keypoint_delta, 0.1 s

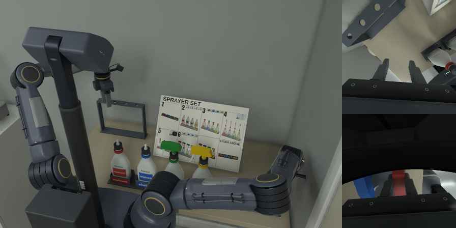R 412 960 803, 0 100 0, -25 0 -97, 23. L -299 753 1191, 0 100 0, 53 0 -84, 46. Base. Camera 1891, 0 57 82, 100 1 0

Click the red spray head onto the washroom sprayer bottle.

R500495500495500477506500521 L500500500 B500500500
